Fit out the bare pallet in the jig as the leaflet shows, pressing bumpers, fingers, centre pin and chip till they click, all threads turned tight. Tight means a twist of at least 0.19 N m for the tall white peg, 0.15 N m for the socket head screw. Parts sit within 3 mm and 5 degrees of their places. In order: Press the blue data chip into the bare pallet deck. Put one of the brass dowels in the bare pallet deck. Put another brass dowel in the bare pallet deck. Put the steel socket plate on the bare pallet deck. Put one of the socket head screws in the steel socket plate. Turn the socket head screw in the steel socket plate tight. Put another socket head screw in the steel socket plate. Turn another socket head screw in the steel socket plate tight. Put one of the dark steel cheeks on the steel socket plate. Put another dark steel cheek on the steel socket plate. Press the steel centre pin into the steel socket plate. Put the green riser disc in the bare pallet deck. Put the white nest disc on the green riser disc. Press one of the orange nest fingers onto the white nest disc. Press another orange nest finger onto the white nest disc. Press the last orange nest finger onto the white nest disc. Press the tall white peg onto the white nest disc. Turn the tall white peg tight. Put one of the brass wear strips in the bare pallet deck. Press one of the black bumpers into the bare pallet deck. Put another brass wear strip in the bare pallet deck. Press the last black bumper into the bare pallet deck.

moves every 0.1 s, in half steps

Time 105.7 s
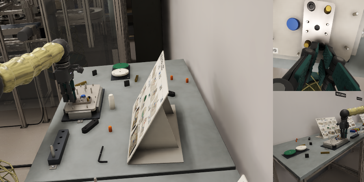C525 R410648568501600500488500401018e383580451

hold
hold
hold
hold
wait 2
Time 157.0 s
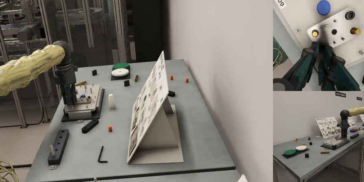C525 R411649565500600500568500427011e380581448

R490500515502598501500
R492500514502598501500
R497500515502598501500
R498500513502582501500
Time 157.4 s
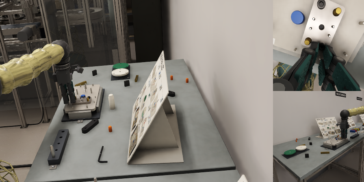C525 R410649568500600500504500400012e382580450

R498500506500546500500
hold
hold
R498500499499500502510
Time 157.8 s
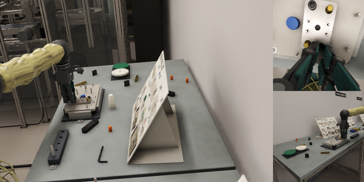C525 R409649568501600500491500400012e383579451

R498500499499500502505
hold
R500480500
R499458502
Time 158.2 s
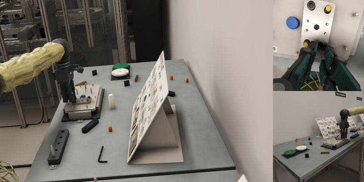C525 R410646568500600500491500400017e383579451

R499462502
hold
hold
hold
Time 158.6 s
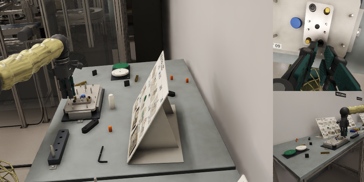C525 R410643568500600500491500400017e383578451

R515492518500484500527
R531486539500468500500e531488536
R547484558500454500500
R559486569500442500500
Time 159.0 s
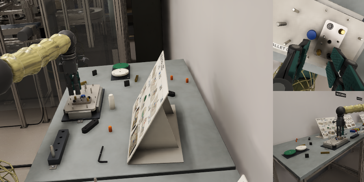C525 R416641575500600500512500401044e389575458

R568484577501434498500
R572488585501428498500e554476590
R576492587500426497500e552482593
R577498588500428497500e550488596
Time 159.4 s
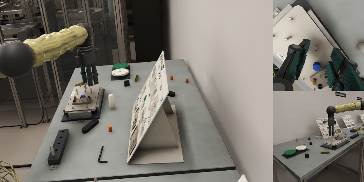C525 R434638595500600500566500425044e400569477

R577502588501428498500e545494595
R576506590501426498500e541496598
R576512587501426498500e538502600
R576516587501426498500e533508599
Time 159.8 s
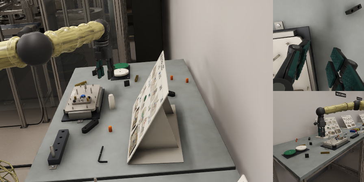C525 R450640614498600500595501470044e409568499

R575524584502426497500e530518597
R572530582502428497500e525522593
R564536569501436496500e521524588
R554538560501444496500e514524574
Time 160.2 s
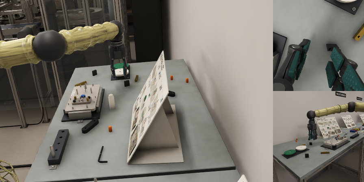C525 R465647631499600500598501521044e415573520

R541534543501456498500e510524556
R528526530501470498500e507522539
R514516515501484496500e503510517
R503506507
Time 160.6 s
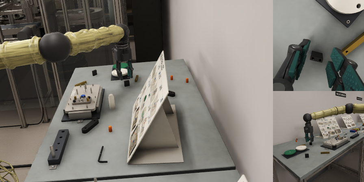C525 R470652636500600500592501539044e417577530

R499498502
R498498499500500500500
R500500497
hold
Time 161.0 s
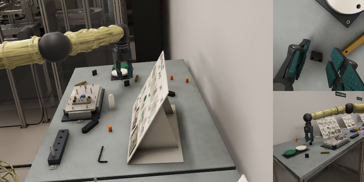C525 R470652636500600500592500540044e417577530

hold
hold
R500514500501498498500
R500528500
R498530499500498500500
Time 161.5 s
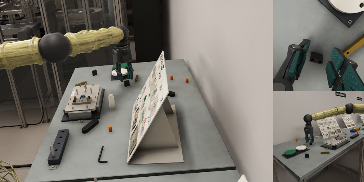C525 R470655636500600500591500540044e417578529

R499522502
R499510502
hold
R498498499
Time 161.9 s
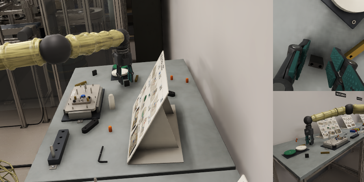C525 R470658636500600500591500541044e417579530

hold
R500500500500500500460
R499498502500500500460
R499498502500500500463
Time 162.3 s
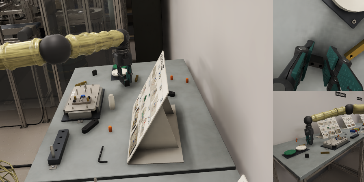C525 R470658636500600500591500541028e417579529

hold
hold
R500486500
R497472498e499494494
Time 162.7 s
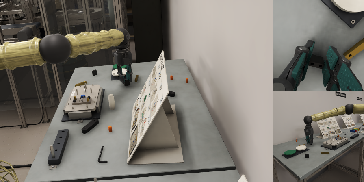C525 R470656636500600500591500541027e417578529

R490458490500504500500e497488480
R479454478500506500500
R468444463500510500500
R454440451500512500500
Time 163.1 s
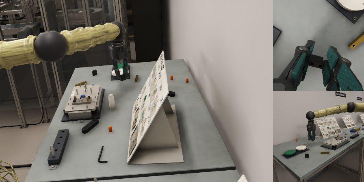C525 R465646630501600501594499535027e416574522

R443440438499514502500e482474421
R434446427499516502500e477480408
R431458417499516502500e473486403
R427468412500516503500e468492399
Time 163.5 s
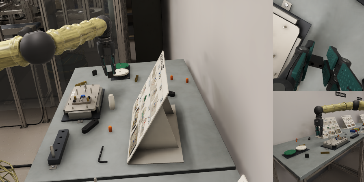C525 R451635614502600501597498525027e411569502

R424482410499516504500e464500399
R422492409498516503500e461508402
R423500412499516502500e457512401
R426506414499516502500e455516407
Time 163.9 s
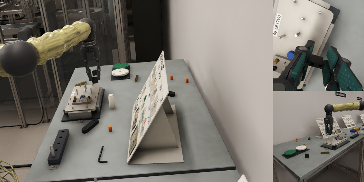C525 R434634594502600501599498513027e402570480

R434514424499514502500e457518419
R443518435498512503500e462520432
R457520450498510503500
R469520464499506502500
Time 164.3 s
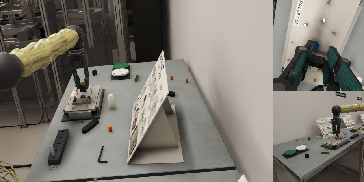C525 R423638581501600500600499504027e394574465

R484514481
R493506495500502500500
hold
hold
hold
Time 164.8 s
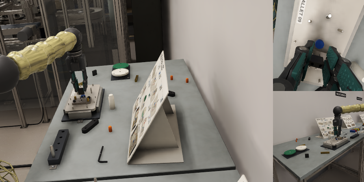C525 R422639579500600500600499503027e392575462

R500504500
R500510497499498502500
R500512500
R499512502
